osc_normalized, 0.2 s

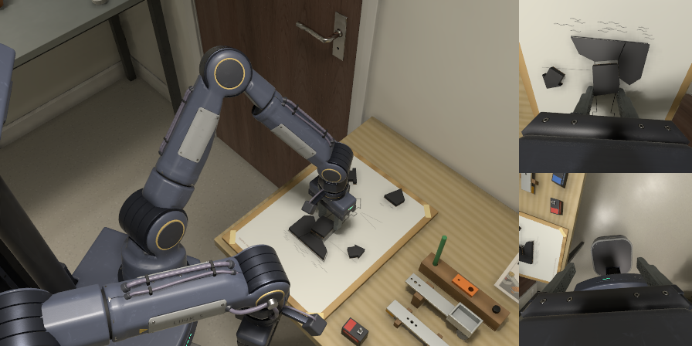R 374 47 274, 0 0 -100, 0 -100 0, 110. L 366 470 33, 0 0 -100, -90 44 0, 40. Base. Camera 542 -274 1194, -27 55 -79, 92 38 -5

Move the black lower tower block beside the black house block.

[0.000, 0.000, 0.000, 0.000, 0.000, 0.000, -1.00, 0.005, 0.005, -0.064, -0.001, 0.001, -0.018, 0.43, 0.000, 0.000, 0.000]
